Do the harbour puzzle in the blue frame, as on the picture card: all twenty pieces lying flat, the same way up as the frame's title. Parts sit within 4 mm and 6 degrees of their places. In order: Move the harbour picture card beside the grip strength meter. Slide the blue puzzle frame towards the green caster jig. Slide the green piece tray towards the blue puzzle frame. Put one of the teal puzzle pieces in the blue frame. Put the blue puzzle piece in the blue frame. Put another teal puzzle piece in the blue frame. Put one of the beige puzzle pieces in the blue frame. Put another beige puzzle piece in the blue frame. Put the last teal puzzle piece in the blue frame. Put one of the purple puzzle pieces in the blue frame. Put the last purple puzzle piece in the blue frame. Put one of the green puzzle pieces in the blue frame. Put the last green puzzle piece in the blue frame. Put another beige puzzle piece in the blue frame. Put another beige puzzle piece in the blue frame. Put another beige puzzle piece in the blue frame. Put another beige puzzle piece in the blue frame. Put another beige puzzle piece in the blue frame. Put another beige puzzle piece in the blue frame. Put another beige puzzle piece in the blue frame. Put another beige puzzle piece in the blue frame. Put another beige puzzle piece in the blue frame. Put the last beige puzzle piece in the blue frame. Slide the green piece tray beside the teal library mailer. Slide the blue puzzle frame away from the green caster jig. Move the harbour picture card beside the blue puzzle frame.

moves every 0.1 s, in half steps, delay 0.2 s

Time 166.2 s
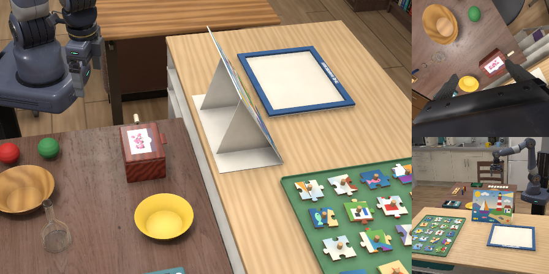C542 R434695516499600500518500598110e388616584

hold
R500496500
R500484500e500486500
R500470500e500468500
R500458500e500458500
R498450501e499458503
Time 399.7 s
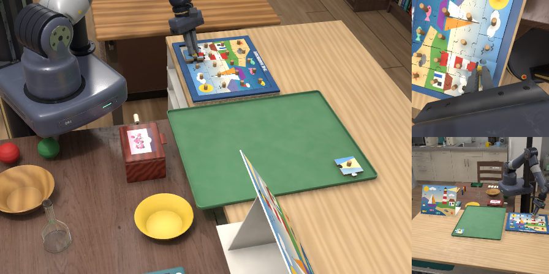C542 R498745630526593473428500431011e450625603

R499510498
R499508498
R499508498
R499508498
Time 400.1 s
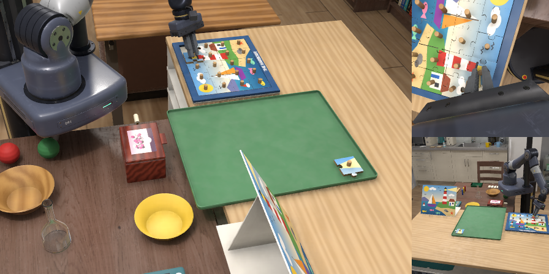C542 R498747630526593473428500431011e451626604

R499506498
hold
hold
R499500498500500500519
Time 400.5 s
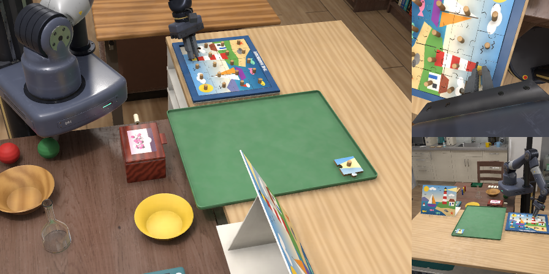C542 R498749630526593473428500431011e451627604

hold
hold
hold
hold
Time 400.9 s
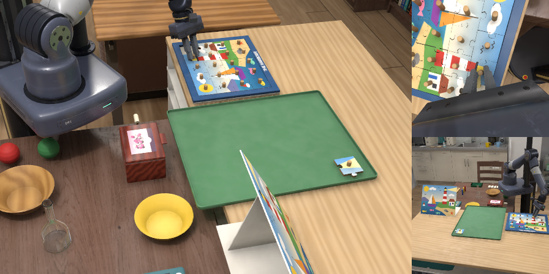C542 R498749630526593473428500431022e451627604

hold
R499490498
R499476498
R505464491
R514456483
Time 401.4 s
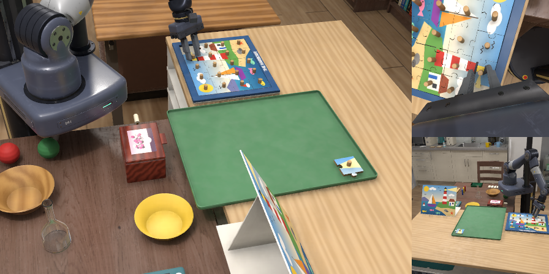C542 R498748630526593473428500431030e451627604

R526462466499498498500
R541472449497494497500
R557482432497494497500
R571488415496492495500
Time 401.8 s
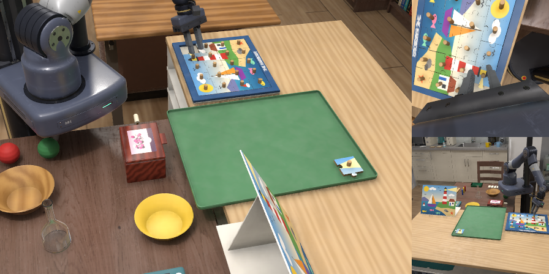C542 R503739625527592473429500430030e452620597

R580490405495492494500
R582492404495492494500
R582494404496492495500
R580496405496490495500
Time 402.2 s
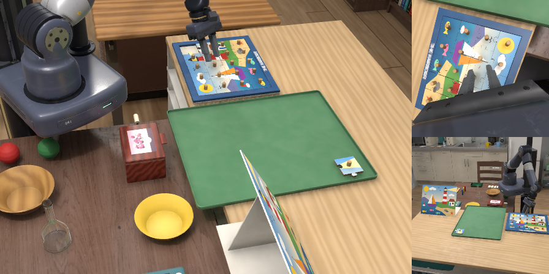C542 R519737606532590471433500426030e460618587

R580498405497490493500
R578498406497492493500
R582496404495492494500
R581496407495492494500
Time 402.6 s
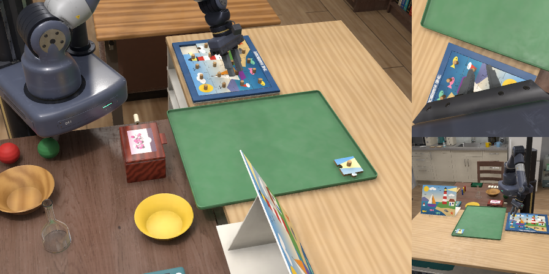C542 R534737588536589471438500422030e466618578

R581498407497492493500
R580498405497490493500
R580496405495490494500
R581496407495492494500
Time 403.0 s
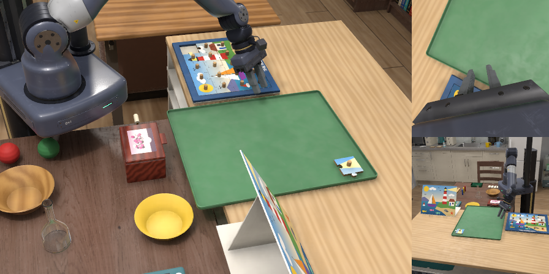C542 R552736567541586471443500418030e475622566

R580498409497492493500
R581500407497492493500
R581500407497490493500
R581500407497490493500
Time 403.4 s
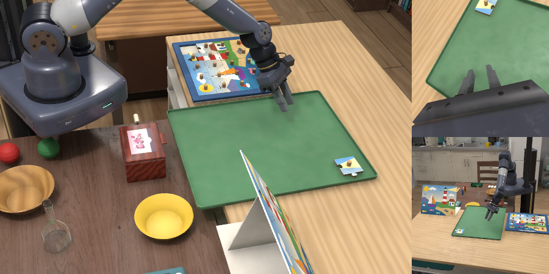C542 R570736546547584471449500414030e482628554

R581504407497492493500
R581508407499492492500
R574512416499492492500
R562516428498492495500
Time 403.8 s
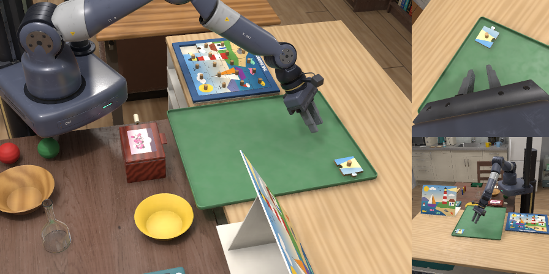C542 R590737522553580473455500411030e490643538

R545520449498494496500
R529522467498496496500
R513516485
R505506496
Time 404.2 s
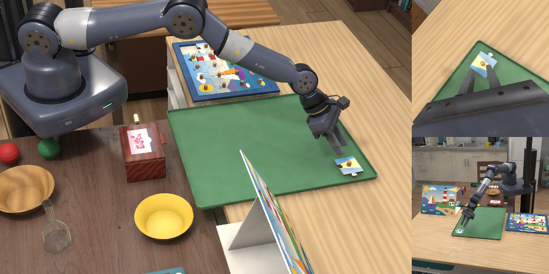C542 R601741509556579475459500409030e493656532

hold
hold
hold
hold
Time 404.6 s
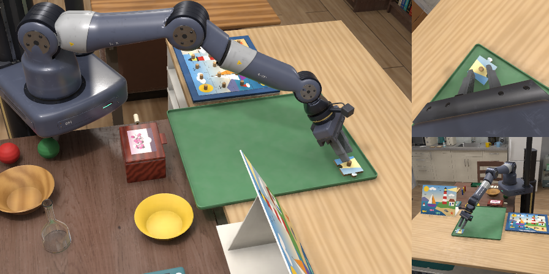C542 R604744507557578475460500408030e494661531

hold
R495496502
hold
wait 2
R505508496
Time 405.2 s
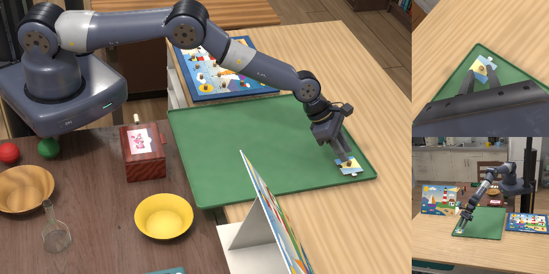C542 R603744507557578475460500408030e494660531

R512518492
R511522491
R510516493
R507510497
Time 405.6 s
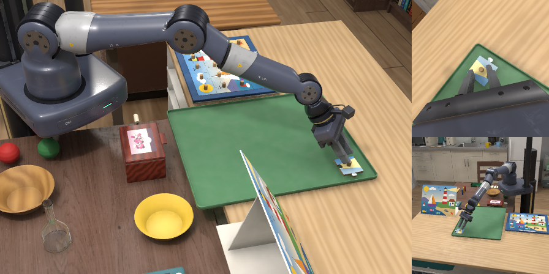C542 R605746506557578475460499408030e494665531

R504506498
hold
hold
hold
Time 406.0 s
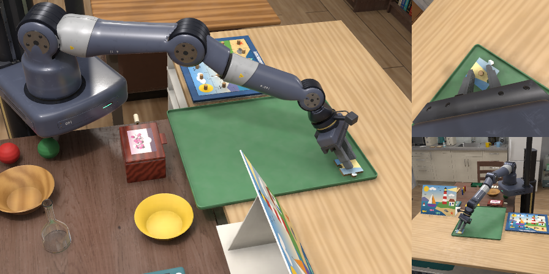C542 R607749505557578475460500408030e495673530

hold
R496496502500500500470
hold
R498498501
hold
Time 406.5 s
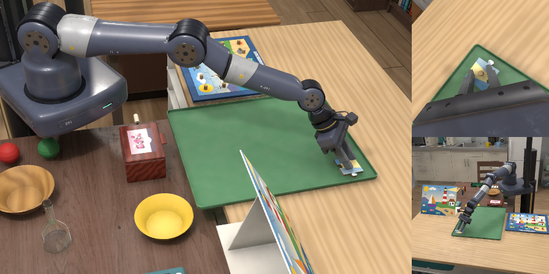C542 R607749505557578475460500408025e495672530

hold
hold
R497490499
R497474499
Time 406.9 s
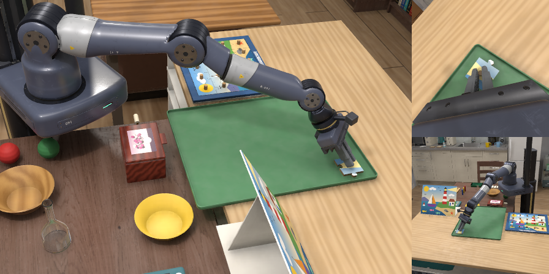C542 R607749505557578475460499408010e495673530

R492456501501504497500
R483446506501512497500
R466450513500524500500
R450462520499536503500
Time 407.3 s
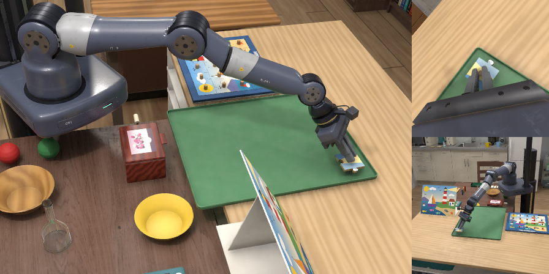C542 R606741505557577473456501410010e494663531

R434476530499550503500
R420486536501562502500
R412490539500568500500
R408492544498572501500
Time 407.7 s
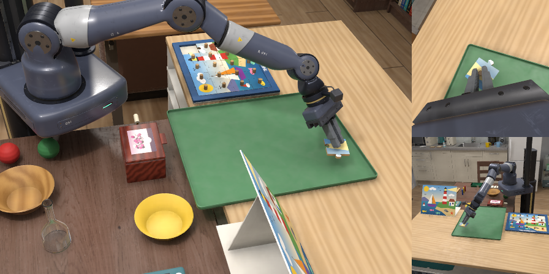C542 R593736512544578455428500431010e492650540

R408494548498572501500
R410498549501572502500
R414498552501572502500
R412498557501572502500
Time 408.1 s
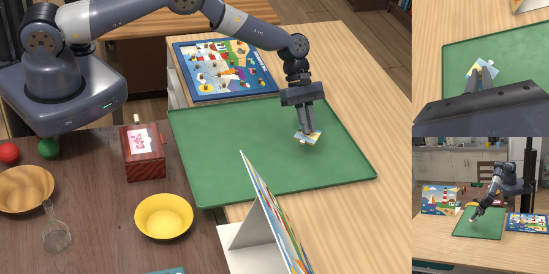C542 R574735522515578439403501477010e491647550

R413500561499572503500
R417500559501572502500
R417500564501572502500
R420500567501570502500
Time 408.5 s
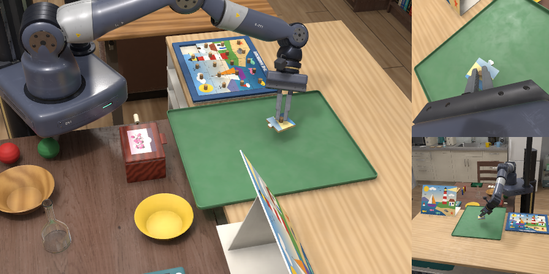C542 R556734535482578440405501530010e491651557

R423500572501572502500
R425498573503572501500
R428500574503570501500
R430500578503572503500
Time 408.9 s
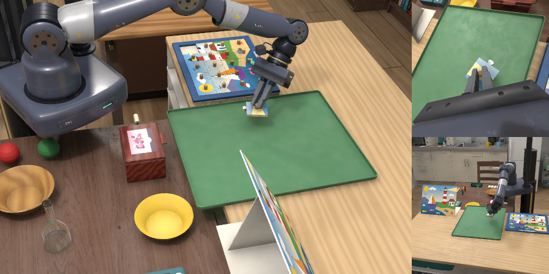C542 R542734548457578454428501570010e491653559

R433498581503572503500
R436498582501572502500
R440498582501572502500
R444498585503572501500
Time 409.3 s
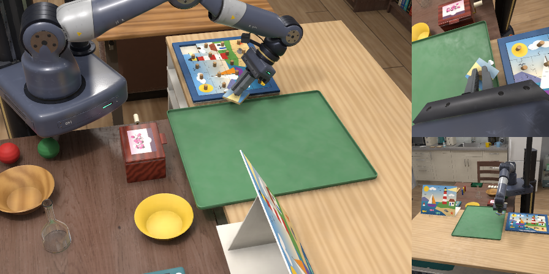C542 R526734567439578486480501598010e489647560

R449498587502572499500
R452498588502572499500
R454498589502572499500
R457498590502572499500
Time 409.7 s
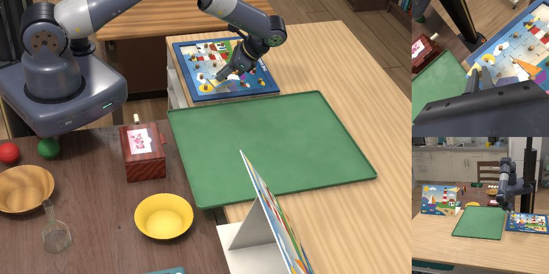C542 R515735586440578519532501595010e485635560

R461498588502572499500
R463498589502572499500
R468500589502570499500
R470500590502572499500
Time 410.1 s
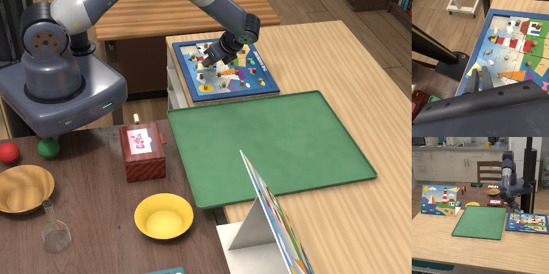C542 R506735605459578547576501565010e477624563

R472500589502572499500
R473502587502570499500
R475506586502570499500
R478508587502572499500
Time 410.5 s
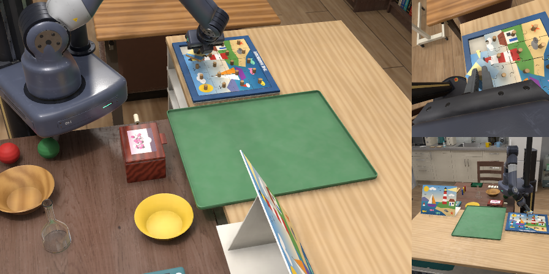C542 R500735625489578562598501517010e468616571

R480512577499566498500
R483518565499556498500
R488520547500540500500
R493518527500524500500
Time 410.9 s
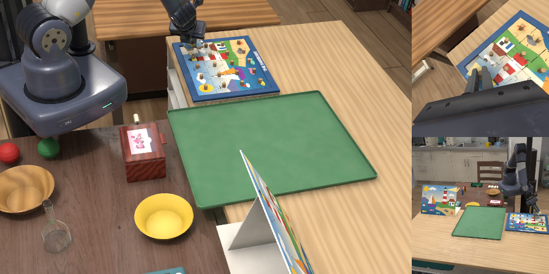C542 R496738642519578560595500469010e458615585

R495514513500514500500
R498508505
R499502503502502499500
hold
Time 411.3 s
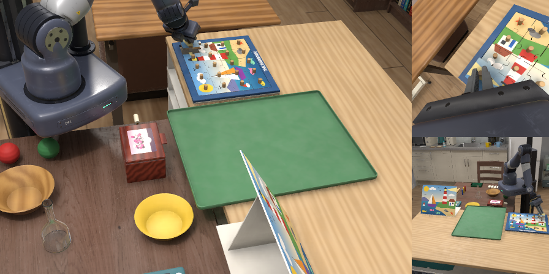C542 R494741646526578557591500457010e455617590

hold
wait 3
R501500497
hold
hold
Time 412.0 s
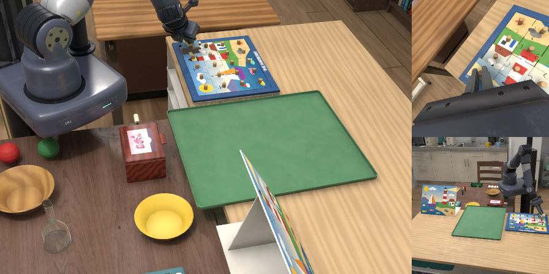C542 R495742647527578557590500457010e455617591

hold
R497510499
R498522501
R498520501
R497512499
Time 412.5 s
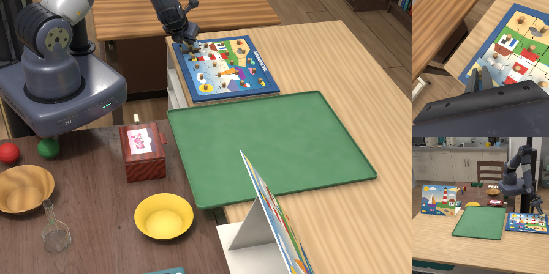C542 R495744647527578557590500457010e457619592

R499510498
R499508498
R499508498
R499508498
